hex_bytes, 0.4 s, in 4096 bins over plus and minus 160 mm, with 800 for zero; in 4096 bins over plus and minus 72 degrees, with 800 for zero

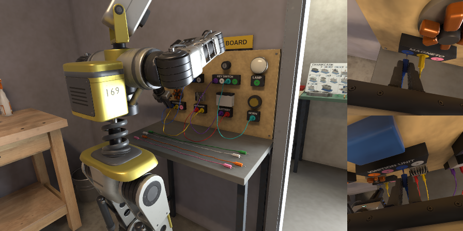R 85 160 1214, 30 82 49, 78 9 -62, 13. L -49 341 1321, 36 82 45, 79 0 -62, 13. Base. Camera 461, -2 29 96, 100 5 0

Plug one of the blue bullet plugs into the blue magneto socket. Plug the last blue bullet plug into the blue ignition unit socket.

8D77FF89B800800800FFF8D78008988047FC802FFF800800800
